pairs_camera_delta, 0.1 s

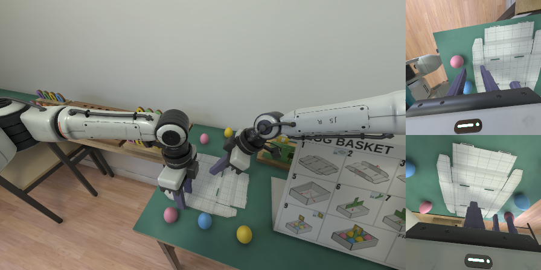R 39 125 543, -48 57 67, -29 61 -73, 0. L -55 190 474, 2 79 61, 29 -59 75, 43. Base. Camera 504, 0 -76 -65

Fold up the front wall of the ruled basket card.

L: position x=-5 y=+8 z=-12 rotation rx=-0.5 ry=-1.3 rz=+1.4 grip=-29 | base forward=+0 left=+0 turn_left=+0.0
